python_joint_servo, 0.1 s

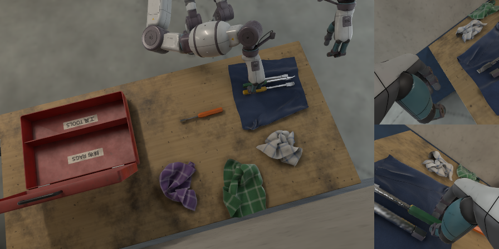R joints 97 26 -54 102 32 -100 58, 829 -44 852, 0 -1 -100, 99 -12 0, 10, tips 21 42 152, 28 72 154, 6 73 154. L joints 85 47 -25 109 50 -90 25, 804 309 934, 8 -1 -100, -99 14 -8, 36, tips 21 -30 153, 30 -86 155, 6 -86 154. Torso joints 282. Base. Camera 1279 -448 2020, -29 5 -96, 30 95 -4
right.servo_j([1.701, 0.446, -0.935, 1.780, 0.560, -1.742, 1.014])
right.gripper.move(0.010)
right.move_thumb(0.021, 0.042, 0.152)
right.move_index(0.028, 0.072, 0.154)
right.move_middle(0.006, 0.073, 0.154)
left.servo_j([1.482, 0.818, -0.433, 1.898, 0.871, -1.567, 0.429])
left.gripper.move(0.036)
left.move_thumb(0.021, -0.030, 0.153)
left.move_index(0.030, -0.086, 0.155)
left.move_middle(0.006, -0.086, 0.154)
torso.move(0.282)
base.move(0.000, 0.000, 0.000)

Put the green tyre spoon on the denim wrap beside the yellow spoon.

right.servo_j([1.696, 0.448, -0.935, 1.783, 0.558, -1.738, 1.016])
right.gripper.move(0.000)
right.move_thumb(0.025, 0.071, 0.141)
right.move_index(0.029, 0.053, 0.147)
right.move_middle(0.007, 0.065, 0.150)
left.move_thumb(0.021, -0.029, 0.153)
left.move_index(0.030, -0.087, 0.154)
left.move_middle(0.006, -0.087, 0.154)
